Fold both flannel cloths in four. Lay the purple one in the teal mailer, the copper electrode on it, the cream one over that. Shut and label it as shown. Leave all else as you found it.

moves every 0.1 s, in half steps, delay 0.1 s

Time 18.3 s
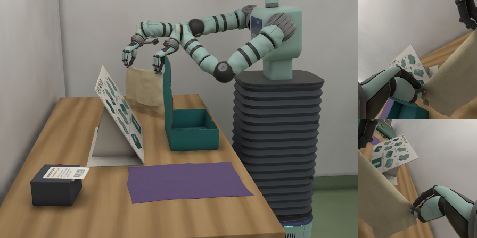C518 R441599760488598487434483426000t516538602i517549603m503536604e521561824 L477599728488598487565518574000t518464603i516453604m504463605e547594707

hold
R504496502
hold
hold
hold
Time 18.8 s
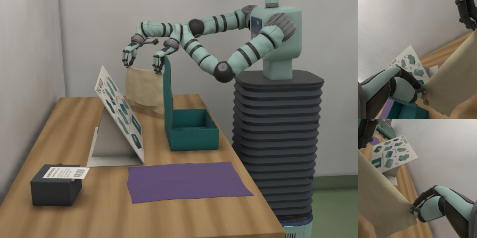C518 R441599760488598487435482427000t516538602i517549603m503536604e521562824 L477599728488598487565518574000t518464603i516453604m504463605e547594707

hold
R508496503
L504494502
hold
hold
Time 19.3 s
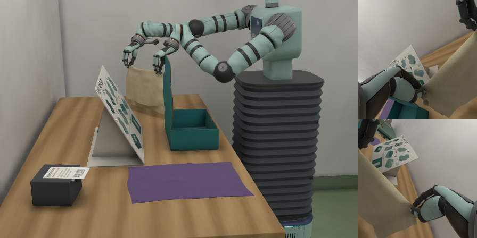C518 R441599760488598487435482426000t516538602i517549603m503536604e521562825 L477598728488598487565518574000t518464603i516453604m504463605e547595708

hold
hold
hold
hold
R508508506 L507510504
R512520510 L510522510e505502490
